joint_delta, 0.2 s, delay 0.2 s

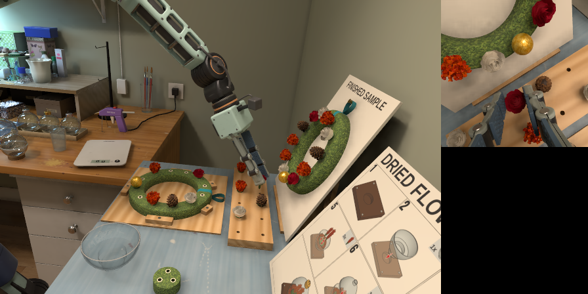R joints -22 56 -21 80 -21 26 -108, 727 -6 58, 42 -36 -83, -65 -76 0, 28. Torso joints 395. Camera 415 -603 410, 30 87 -40, 95 -29 7

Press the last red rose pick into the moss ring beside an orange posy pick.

R416383439679491456523498
